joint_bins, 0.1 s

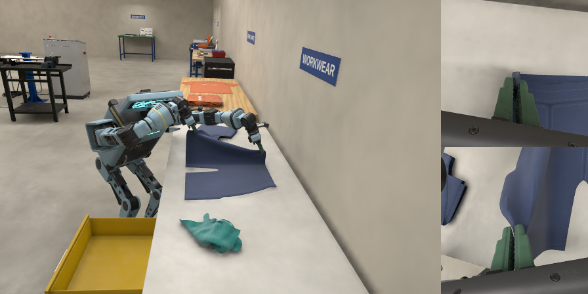R joints 144 11 -68 82 110 -83 20, 507 90 1010, 0 55 -83, 85 -45 -29, 4. L joints 141 19 -90 28 73 -82 45, 798 366 890, 38 27 -88, 58 -82 0, 6. Torso joints 208. Base. Camera 1660 -1102 1614, -58 72 -39, 76 64 5

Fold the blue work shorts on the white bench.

128 128 128 128 128 128 128 0 128 128 128 128 128 128 128 16 128 138 117 128
